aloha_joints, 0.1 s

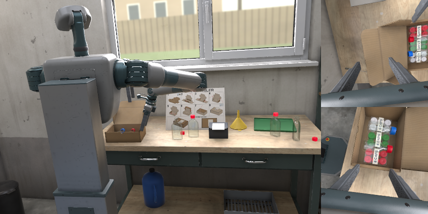R joints 71 41 -93 104 82 -60 -28, 567 -123 85, 0 36 -93, 100 -1 0, 90. L joints 92 1 -103 45 97 -78 -46, 793 4 226, 9 0 -100, -100 0 -9, 87. Torso joints 878. Base. Camera -1138 -555 690, 95 17 -26, 16 -98 -8
[1.611, 0.009, -1.796, 0.781, 1.693, -1.370, -0.806, 0.68, 1.244, 0.723, -1.617, 1.819, 1.433, -1.053, -0.494, 0.71, 0.878, 0.000, 0.000, 0.000]

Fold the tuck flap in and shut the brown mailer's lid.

[1.564, -0.003, -1.814, 0.753, 1.684, -1.333, -0.826, 0.68, 1.237, 0.715, -1.626, 1.810, 1.418, -1.053, -0.489, 0.71, 0.878, 0.000, 0.000, 0.000]
